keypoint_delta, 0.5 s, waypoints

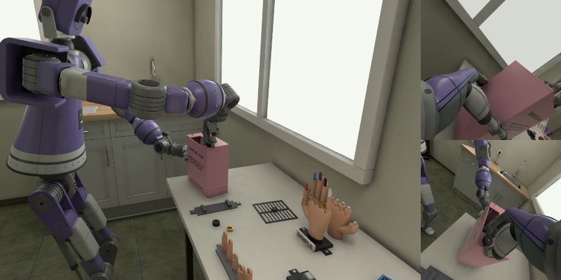R 0 370 1033, 0 100 0, -37 0 93, 30, tips 15 24 124, 24 69 125, 6 69 125, -10 40 66. L -52 494 1191, 47 9 -88, -88 0 -47, 96, tips 15 16 122, 21 -106 124, 4 -98 126, -12 -98 122. Base. Camera 607, 0 33 94, 100 0 0

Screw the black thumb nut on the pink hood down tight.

R500500500490500521511501477t500508500i500497500m500491500r500500499 L500500500507499504492500496t499478504i499522504m500509500r500503500 B500500500
